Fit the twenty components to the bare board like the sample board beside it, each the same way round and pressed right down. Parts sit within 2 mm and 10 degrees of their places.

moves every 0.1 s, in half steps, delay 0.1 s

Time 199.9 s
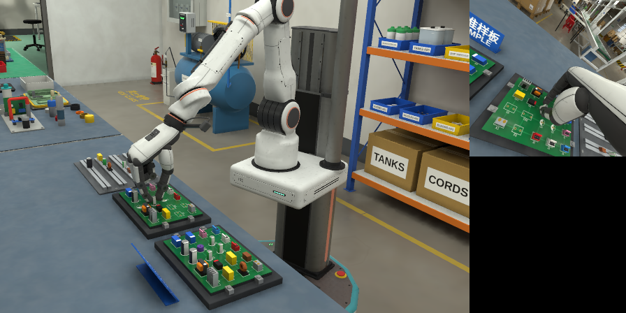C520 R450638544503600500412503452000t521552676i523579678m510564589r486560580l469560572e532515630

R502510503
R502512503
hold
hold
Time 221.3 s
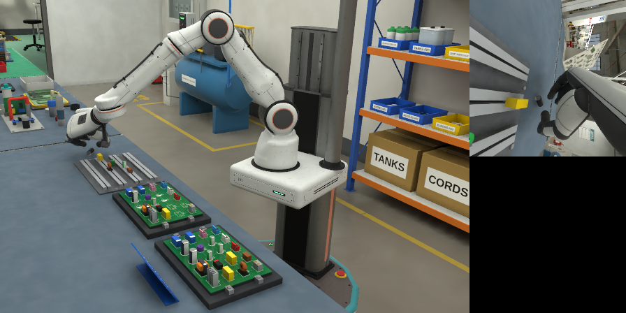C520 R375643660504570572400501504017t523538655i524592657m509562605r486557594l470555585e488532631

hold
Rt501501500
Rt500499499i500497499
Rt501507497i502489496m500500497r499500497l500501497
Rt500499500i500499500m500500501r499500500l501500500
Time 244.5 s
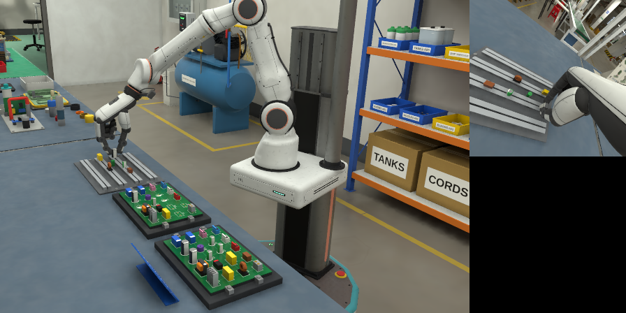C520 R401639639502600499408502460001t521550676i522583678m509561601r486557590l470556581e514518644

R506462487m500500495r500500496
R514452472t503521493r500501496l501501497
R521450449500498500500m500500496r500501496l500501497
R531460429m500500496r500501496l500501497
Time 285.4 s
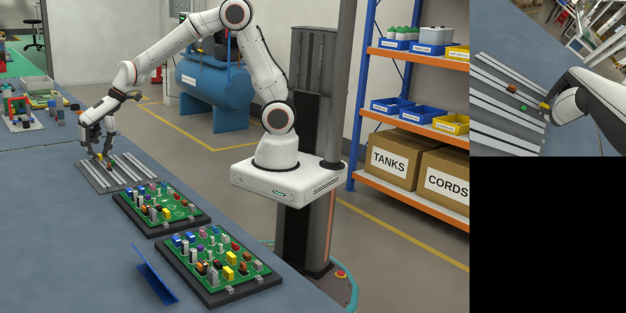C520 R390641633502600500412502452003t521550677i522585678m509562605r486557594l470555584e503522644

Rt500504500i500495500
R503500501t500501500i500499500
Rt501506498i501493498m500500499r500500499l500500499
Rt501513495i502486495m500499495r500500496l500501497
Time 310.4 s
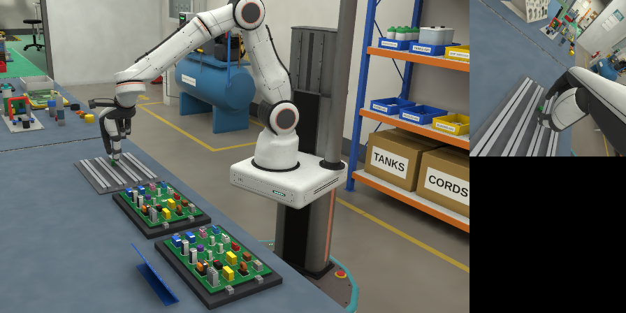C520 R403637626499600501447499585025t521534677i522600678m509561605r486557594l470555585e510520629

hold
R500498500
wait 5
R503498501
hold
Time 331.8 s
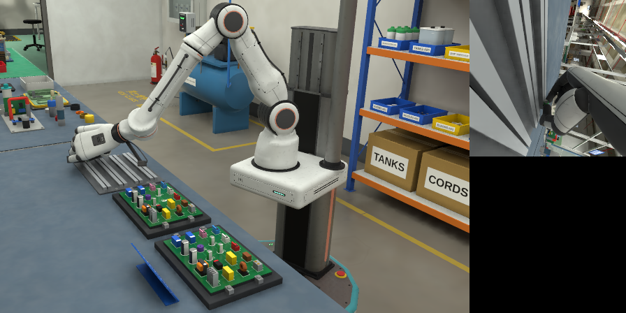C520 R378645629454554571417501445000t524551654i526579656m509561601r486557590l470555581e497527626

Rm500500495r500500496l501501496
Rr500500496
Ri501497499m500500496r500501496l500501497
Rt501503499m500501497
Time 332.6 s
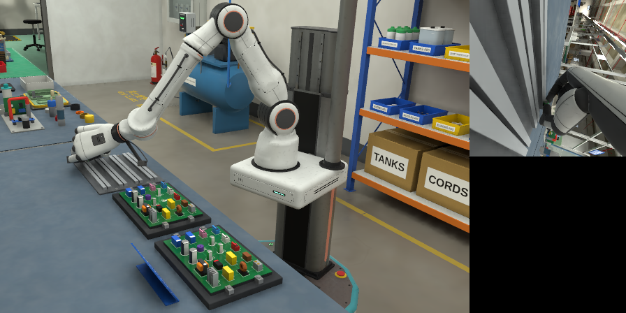C520 R378644629454554571417501445000t525551654i526579656m509562592r486558582l469558574e498526626

R503484501m500501498r500502498l500501499
R501484502i501496498l500501499
R501486502t501504499r500502498l500501499
R501492502m500501499
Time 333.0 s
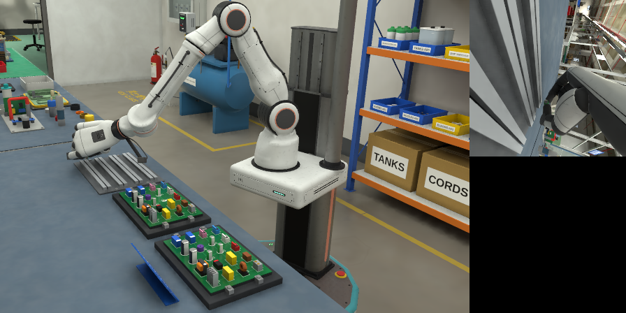C520 R378642629454554571417501445000t524552654i526579656m509563590r486560581l469559573e500525627

Rt501505498i501495498
Rl501500499
hold
hold
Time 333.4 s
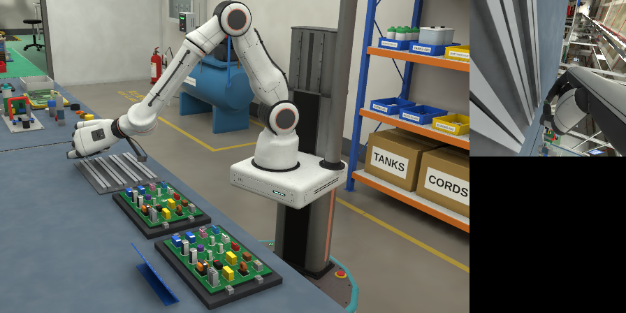C520 R378641629454554571417501445000t524552654i526579657m509564589r486561580l469560572e500525627

R502498499498502501500
R502496499496506498500t501506498i501494497
R502496499492516493500
R503494498486526492500
R504494495479534491500t501507497
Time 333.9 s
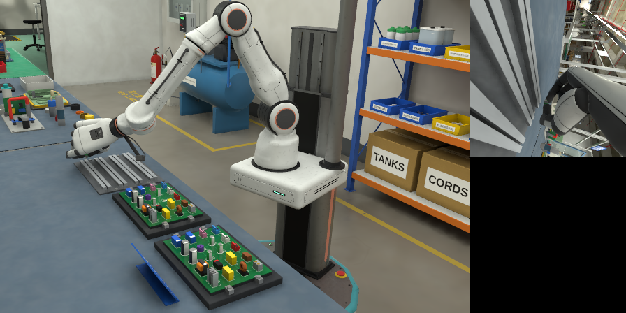C520 R378641629462559572412502452000t525552655i526579657m509564589r486561580l469560572e499526626

R506494494473540490500i501493496
R507492496469546490500
R508492498467548491500
R511494499467550494500
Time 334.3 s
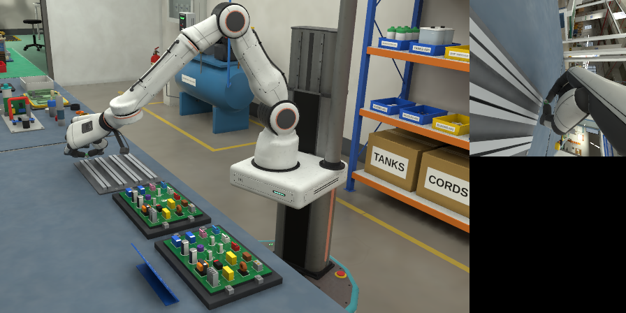C520 R381641628489574566402501481000t524552655i526579657m509564589r486561580l469560572e497527625

R511494499465552499500
R512494500464550502500
R511494503465550504500
R514494504467550507500
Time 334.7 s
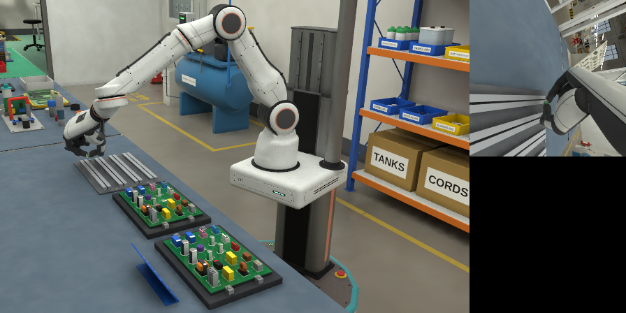C520 R384641627510589544402502519000t524552655i526579657m509564589r486561580l469560572e495528626

R515496503467550512500
R515496503469550515500
R518496504470552517500
R520496503472550520500
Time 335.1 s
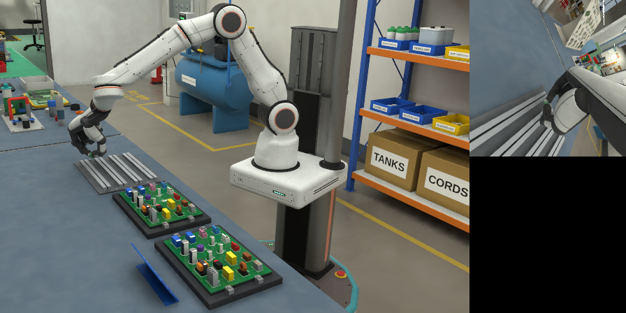C520 R387641626513598516416502554000t524552655i526579657m509564589r486561580l469560572e497526628

R522498502475550521500
R521498500477550525500
R522498499478550526500
R523498496482548529500
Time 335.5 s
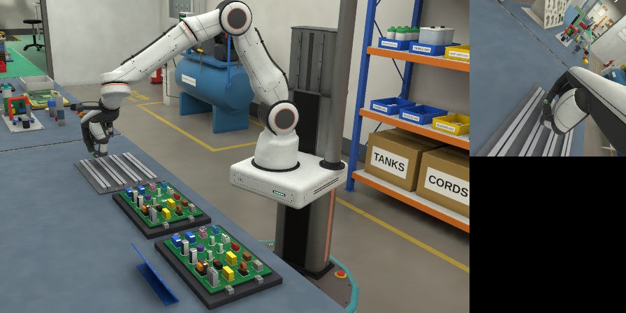C520 R390641625497600494442503582000t524552655i526579657m509564589r486561580l469560572e503523629

R525500495485548529500
R525502495487550530500
R524502493490552531500
R523502492494550533500
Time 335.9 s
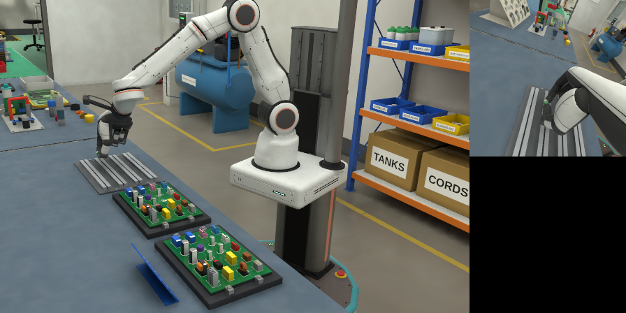C520 R394641623470595489475503597000t524552655i526579657m509564589r486561580l469560572e507522628

R520504491497546531500
R516508491499538523500
R512512493500526516500
R507512496500514509500
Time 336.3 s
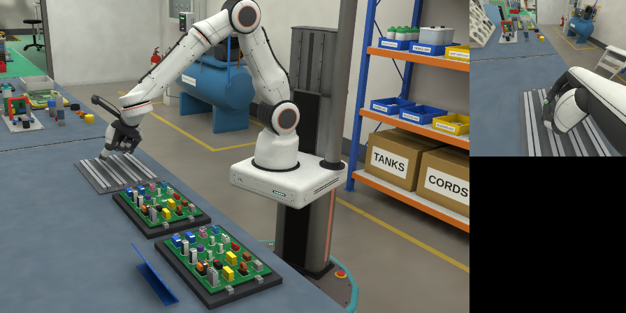C520 R397641622449586500505503600000t524552655i526579657m509564589r486561580l469560572e505523623

R504510500500508504500
R501506502
hold
hold
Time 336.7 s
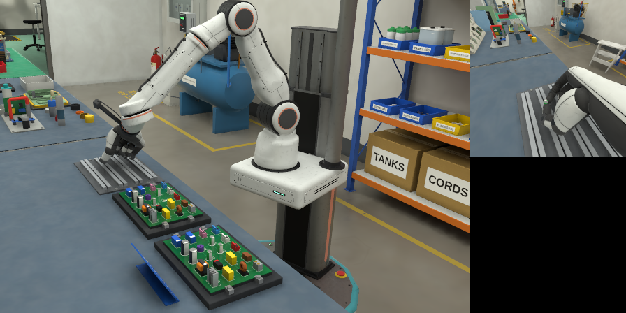C520 R397643622446584503511503599000t524552655i526579657m509564589r486561580l469560572e503524622

hold
hold
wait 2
R503502501503496505500
R503506501505492509500
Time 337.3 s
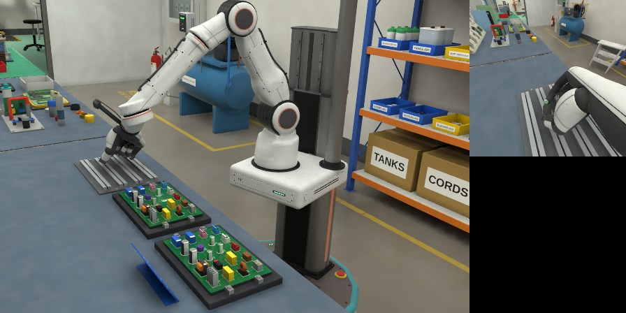C520 R397644622445584503509503600000t525552655i526579657m509564589r486561580l469560572e504524622

hold
R502500499501498502500
hold
hold
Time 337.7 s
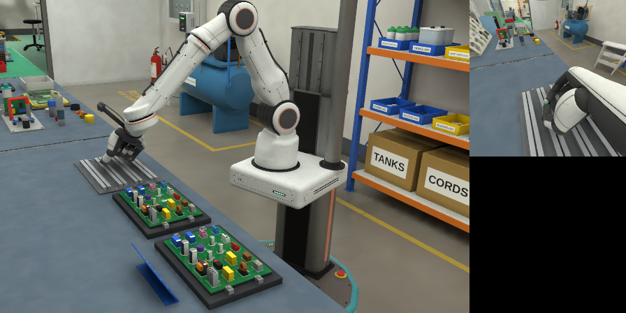C520 R397644622443582503507501600000t524552655i526579657m509564589r486561580l469560572e504524622

R501500502
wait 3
R500500500
R500504500
hold
R503500501
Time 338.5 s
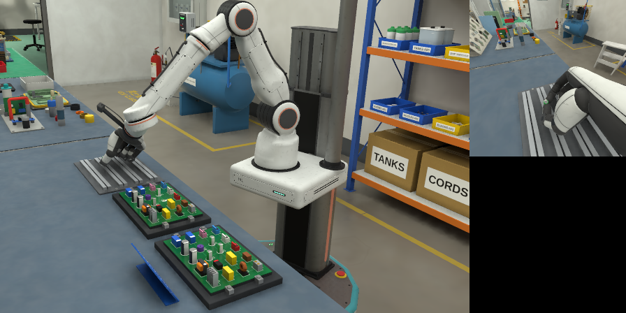C520 R397645622443582503507501600000t525552655i526579657m509564589r486561580l469560572e503525621

hold
hold
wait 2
R500502500
hold
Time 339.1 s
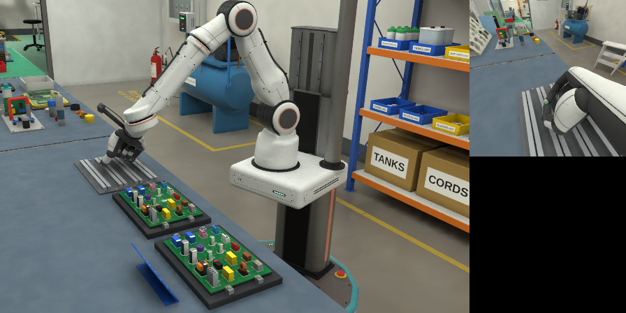C520 R397645622443582503507501600000t525552655i526579657m509564589r486561580l469560572e503525621

hold
hold
hold
R501504502
hold
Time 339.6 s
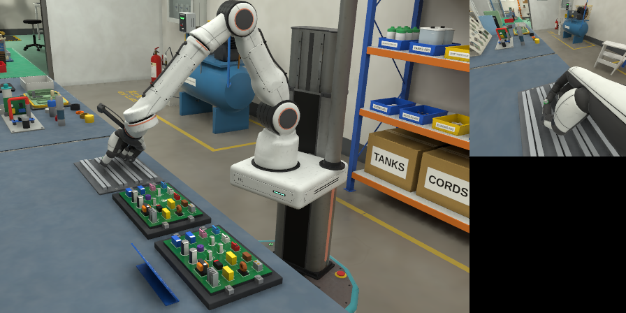C520 R397645622443582503507501600000t525552654i526579656m509564589r486561580l469560572e503525621

hold
hold
R502498499
R502494499
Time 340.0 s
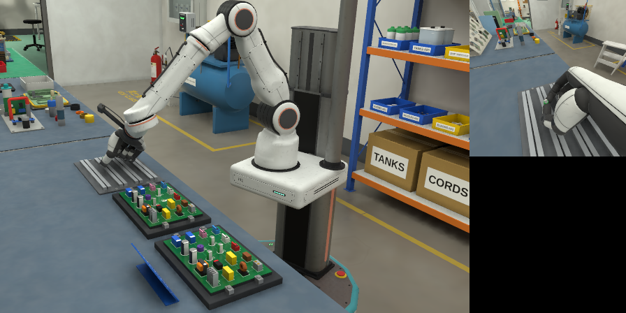C520 R397645622443582503507501600000t525552654i526579656m509564589r486561580l469560572e503525621

R501494502
hold
hold
hold
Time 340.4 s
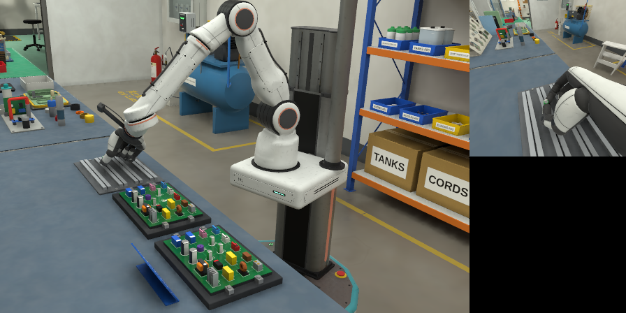C520 R397645622443582503507501600000t525552655i526579656m509564589r486561580l469560572e504524621

R503498501501496502500
R504498502501492502500
R503498501500494500500
hold
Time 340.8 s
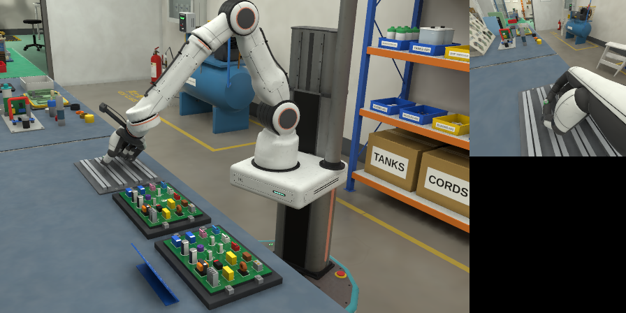C520 R397645622443582501503501600000t525552655i526579656m509564589r486561580l469560572e505524622

hold
Rt499507497i501493497
hold
hold
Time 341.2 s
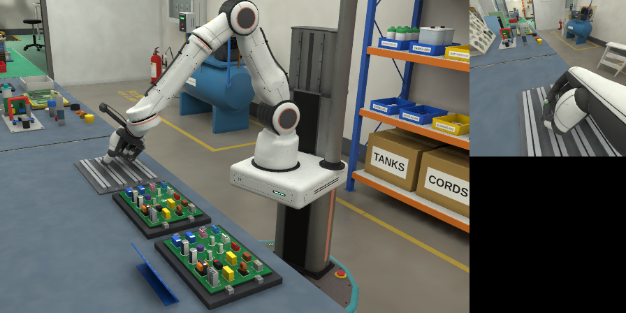C520 R397645622443582501503501600000t523552654i526579657m509564589r486561580l469560572e505524622

R501500502
R501502502
hold
hold
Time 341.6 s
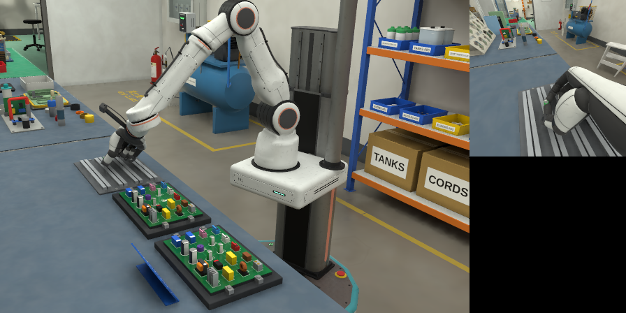C520 R397645622443582501503501600000t523552654i526579657m509564589r486561580l469560572e505524622

hold
R501500502
hold
hold
R502500499
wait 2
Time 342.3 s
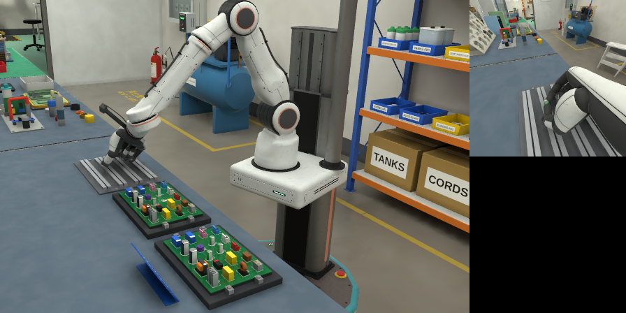C520 R397645622443582501503501600000t523552654i526579657m509564589r486561580l469560572e504524622

hold
R501500502
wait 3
Rt502507497
hold
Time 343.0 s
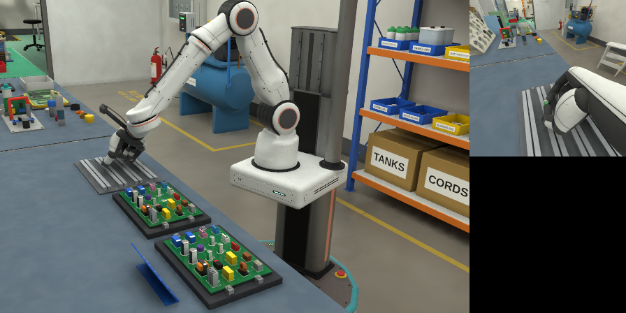C520 R397646622443582501503501600000t523552654i526579657m509564589r486561580l469560572e504524622

hold
R500500500
R500502500
hold
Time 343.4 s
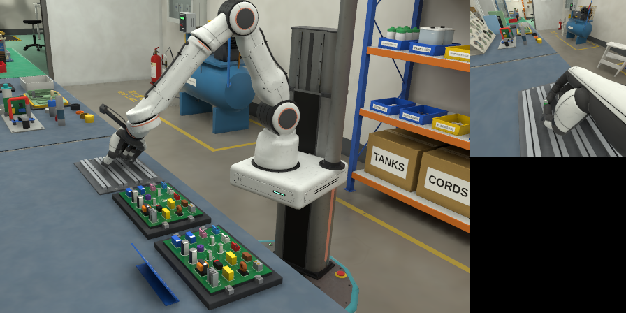C520 R397646622443582501503501600000t524552654i526579657m509564589r486561580l469560572e504524622

hold
R503498501
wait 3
R500500500
hold
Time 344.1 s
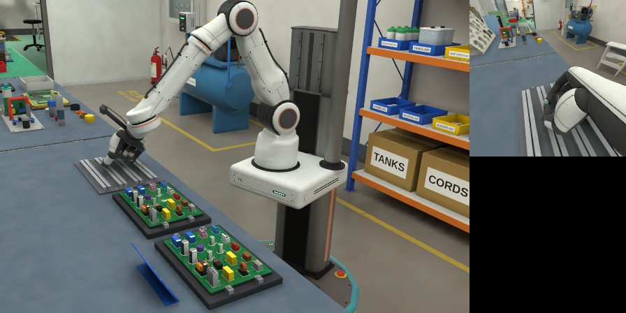C520 R397646622443582501503501600000t524552654i526579657m509564589r486561580l469560572e504524622

R501500502
hold
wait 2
R502500499
R502502499
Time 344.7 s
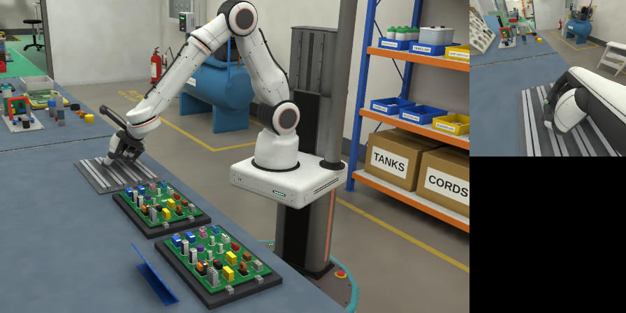C520 R397646622443582501503501600000t524552654i526579657m509564589r486561580l469560572e504524622

hold
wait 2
R501500502t501503499i501497499
R501498502t499500500i500499500
Rt500499500i500501500
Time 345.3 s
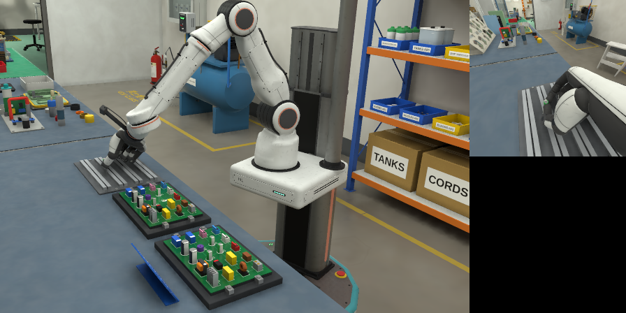C520 R397647622443582501503501600000t524552655i526579657m509564589r486561580l469560572e504524622

Rt500498500i500502500
Rt500498500i499503500
Rt500497500i499503500
Rt500495500i499507500m500498506r500497504l501498504
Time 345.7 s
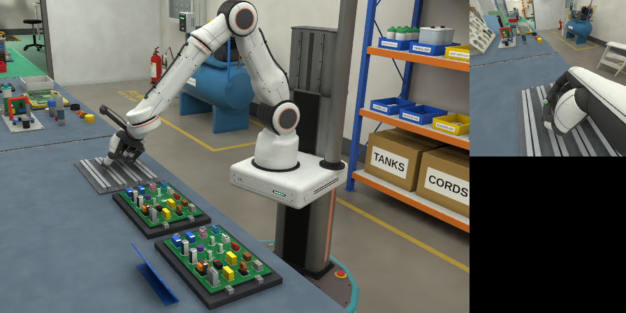C520 R397647622443582501503501600002t524550655i526582657m509564589r486561580l469560572e504524622

Rt501496500m500499508r500496505l500498504
R502496499i500504499m500500508r500497510l501497508
R502492499m499500508l500499505
R500480500499504498500m499499507r500499505
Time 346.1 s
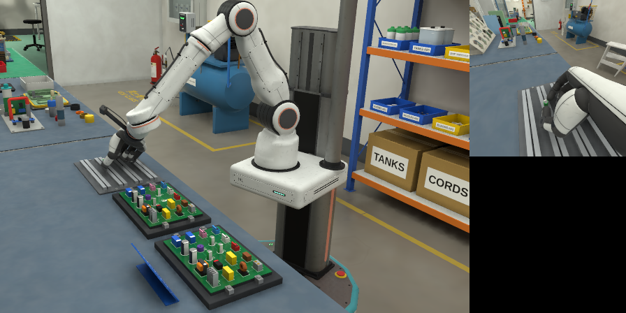C520 R397646622443582501503501600009t524545655i525588657m509563598r486557587l469556579e504524622

R500460500500508496500m500498506r500500503l500500502
R498442501500516488500m500500503r500500503l501500502
R496434498498530480500m500500502r500500503l501500502
R494438497495542475500r500500502l501500502
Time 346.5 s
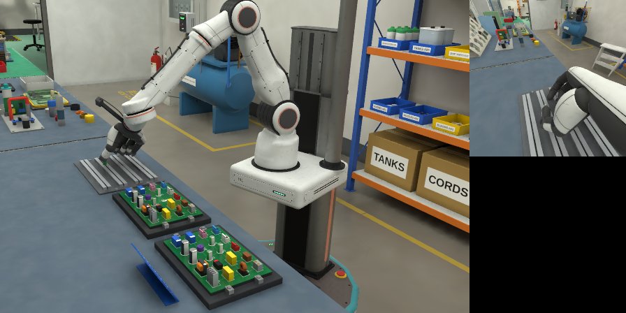C520 R397637622448585506513501599008t524545655i525588656m509562604r486557592l469556582e505524622

R493456495492550470500
R491472496488554467500l500499502
R490488499484556468500
R492498502480556470500
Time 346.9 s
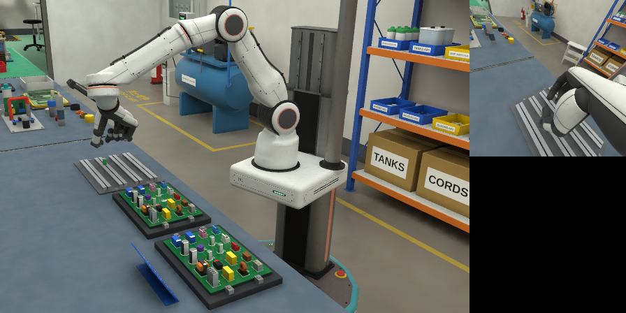C520 R397628622472595515548500587008t525545655i525588656m509561605r486557594l470556584e489534619

R493502504478554473500
R494500506478550478500
R496500505479540484500
R498500504485528490500
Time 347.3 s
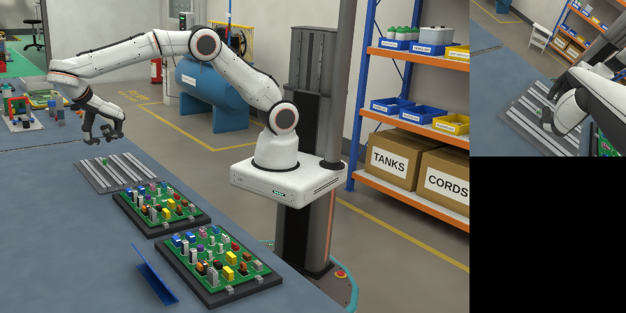C520 R397628622495600507578499562008t525545655i525588656m509561605r486557594l469555584e474547622

R499500503490516494500
R501500502496508498500
hold
R501498502500500500500
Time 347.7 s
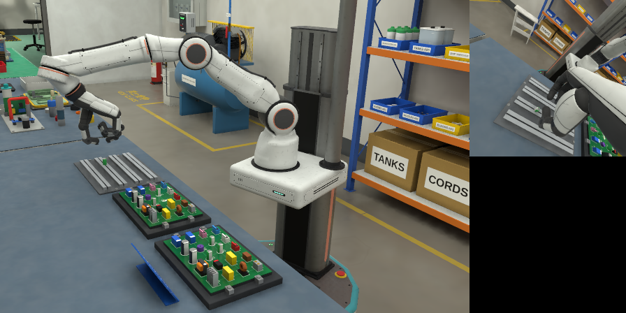C520 R396629622500600501585499553008t525545655i525588656m509561605r486557594l469555584e471551623

hold
R503498501
hold
hold
hold
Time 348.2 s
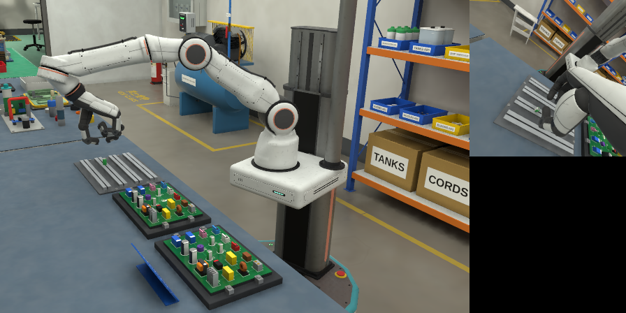C520 R396629622500600501585499553008t525545655i525588656m509561605r486557594l469555584e471551623

Rt500500501i499501502
Rt500492509i497512513
Rt499471521i496534522
Rt500456521i496547517
Rt500453511i499540506
Rt498468501
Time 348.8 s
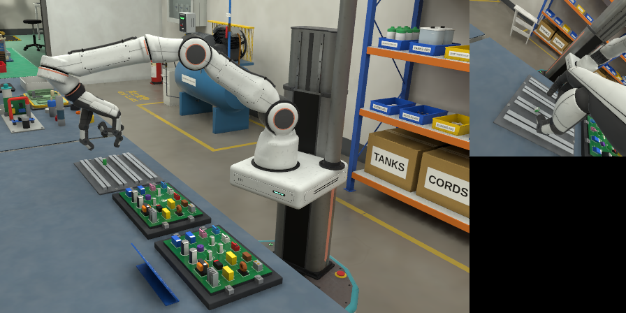C520 R396629622500600501585499553065t524510677i520630679m509562605r486557594l469555584e471551623

Ri501512498
Rt498493498
Rt499497499
hold
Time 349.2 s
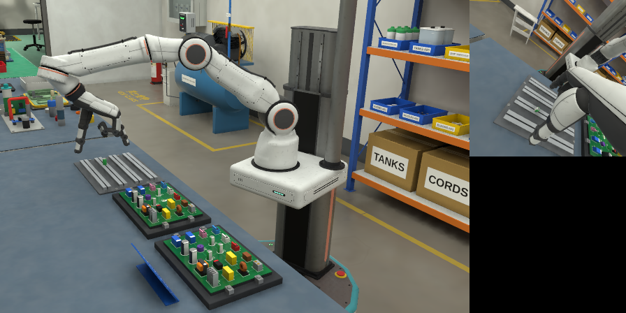C520 R396629622500600501585499553098t522486676i521648676m509562605r486557594l469555584e471551623

R503500501500502500500t499508501i500489502
R504506502498508501500t500514501
R505514504498512501500t500515501i500489501
R505518504t500512500i500490500
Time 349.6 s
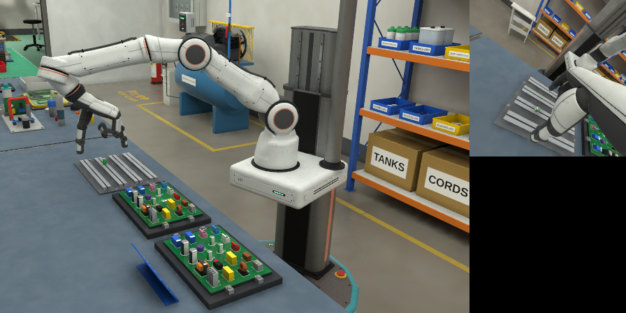C520 R397630622500600501587500549080t522498677i521637678m509562605r486557594l469555584e470551624

R501518502t500512500i500489500
R502514499t500512500i500489500
R503508501t500512500i500489500
R503502501t500511500i500489500
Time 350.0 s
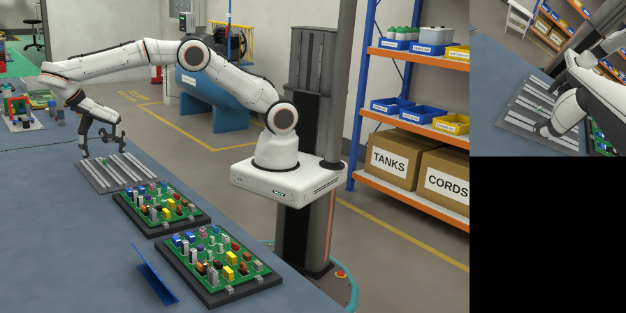C520 R397634622500600501588500548059t522512677i521622678m509562605r486557594l469555584e470552624

R503500501t500510500i500489500
Rt500509500i500489500
Rt500509500i500488500
Rt500509500i500488500
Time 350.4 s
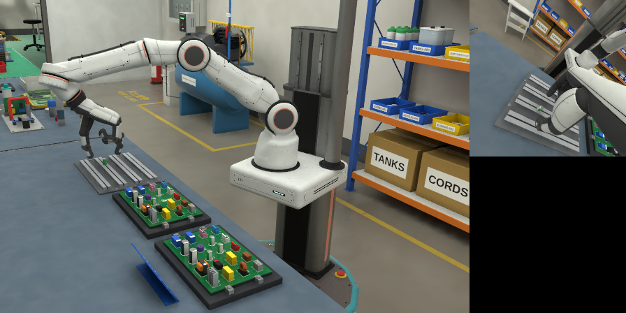C520 R397635622500600501587500548040t521524677i521608678m509562605r486557594l469555584e470552624

Rt500509500i500494500
Rt500503500i500495500
Rt500503500
Rt500503499i500494499l501500500
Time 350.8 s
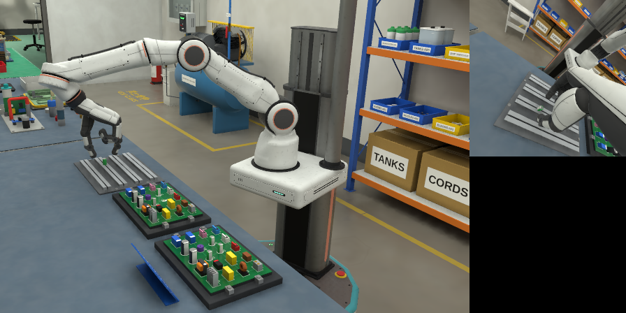C520 R397635622500600501587500548029t521531677i522601678m509562605r486557594l469555584e470552624

Rt501514497i502484496m500500497r500501497l501501498
Rt500501500i500497500m500501500r500501500l501500500
Ri499504501m500500501r500500501l500500501
hold
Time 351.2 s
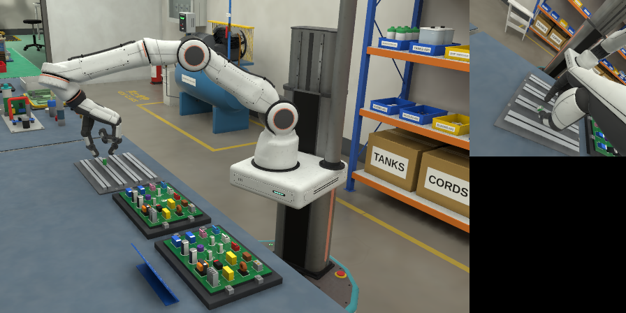C520 R397635622500600501587500548022t522536676i522595678m509562605r486558593l470556584e470552624

Rm500500501
hold
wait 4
R503510501500504500500t500505500i500495500
R503522501
